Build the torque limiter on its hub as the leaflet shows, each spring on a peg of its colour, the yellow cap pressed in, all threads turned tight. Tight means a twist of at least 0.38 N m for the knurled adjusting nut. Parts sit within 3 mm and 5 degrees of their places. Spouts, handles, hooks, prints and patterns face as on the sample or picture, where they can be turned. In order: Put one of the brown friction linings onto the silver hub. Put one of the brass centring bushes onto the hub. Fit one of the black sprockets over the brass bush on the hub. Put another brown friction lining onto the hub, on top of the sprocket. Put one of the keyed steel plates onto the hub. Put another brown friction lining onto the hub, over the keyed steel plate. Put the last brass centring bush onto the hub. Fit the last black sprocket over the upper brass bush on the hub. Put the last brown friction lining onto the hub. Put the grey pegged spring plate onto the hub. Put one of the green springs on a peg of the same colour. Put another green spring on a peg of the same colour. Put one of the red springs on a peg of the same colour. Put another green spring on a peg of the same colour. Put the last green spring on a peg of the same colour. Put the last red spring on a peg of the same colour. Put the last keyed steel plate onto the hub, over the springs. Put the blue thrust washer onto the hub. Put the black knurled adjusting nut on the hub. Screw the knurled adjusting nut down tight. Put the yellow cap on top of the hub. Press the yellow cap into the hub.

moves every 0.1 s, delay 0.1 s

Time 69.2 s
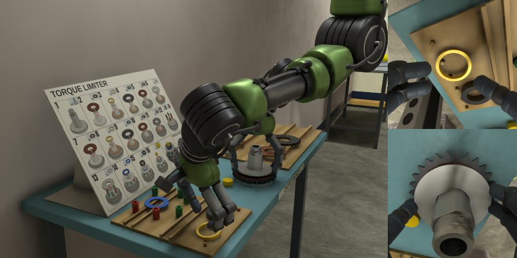C516 R539589468500600500600500491080t500451645i512548647m488548647e621510519 L506589402517598511445500584044t500532630i512470630m488470631e575511429

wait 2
R501501500t500513500i500489500m500489500
Rt500504500i500496500m500496500
Rt500499500i500501500m500501500
Rt500498500i500502500m500502500
R502498501t500497500i500504500m500504500
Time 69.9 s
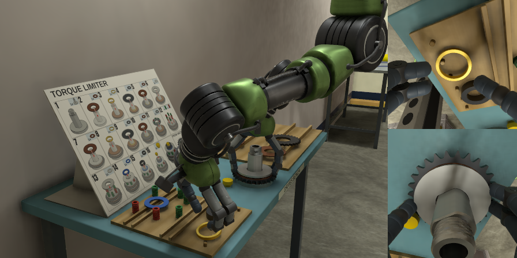C516 R539590468500600500600500491083t500449645i512549646m488549646e621510519 L506589402517598511445500584044t500532630i512470630m488470631e575511429

R502495501t500496500i500505500m500505500
R501489504t500495500i500506500m500506500
R500484508500501501500i500504500m500503500
R498484521500504500500t500498500i500502500
R496488534500507500500
